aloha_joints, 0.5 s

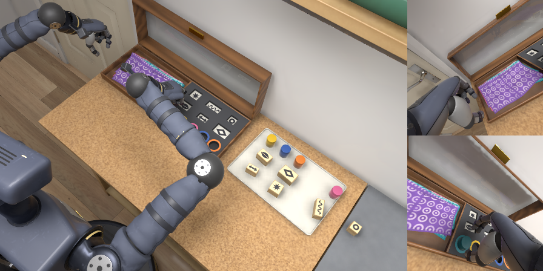R joints 108 16 -91 90 -110 93 -92, 582 -15 89, 0 0 -100, 96 -27 0, 47, tips 15 16 125, 24 78 126, 6 78 125, -10 40 66, -22 39 59. L joints 111 55 -84 93 87 -79 36, 589 274 167, -1 -9 -100, -100 9 0, 19, tips 15 -23 124, 15 -70 126, 6 -43 74, -10 -41 66, -21 -39 60. Torso joints 461. Base. Camera 55 -492 1081, 43 27 -86, 57 -82 2
[1.945, 0.968, -1.471, 1.620, 1.511, -1.383, 0.621, 0.20, 0.015, -0.023, 0.124, 0.015, -0.070, 0.126, 0.006, -0.043, 0.074, -0.010, -0.041, 0.066, -0.021, -0.039, 0.060, 1.878, 0.275, -1.590, 1.578, -1.924, 1.625, -1.602, 0.49, 0.015, 0.016, 0.125, 0.024, 0.078, 0.126, 0.006, 0.078, 0.125, -0.010, 0.040, 0.066, -0.022, 0.039, 0.059, 0.461, 0.000, 0.000, 0.000]

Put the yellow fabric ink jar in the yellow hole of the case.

[1.945, 0.968, -1.471, 1.620, 1.511, -1.383, 0.621, 0.19, 0.015, -0.024, 0.124, 0.015, -0.070, 0.126, 0.006, -0.043, 0.074, -0.010, -0.041, 0.066, -0.021, -0.039, 0.059, 1.898, 0.535, -1.580, 1.680, -1.913, 1.588, -1.757, 0.49, 0.015, 0.016, 0.125, 0.024, 0.078, 0.126, 0.006, 0.078, 0.125, -0.010, 0.040, 0.065, -0.021, 0.039, 0.059, 0.461, 0.000, 0.000, 0.000]
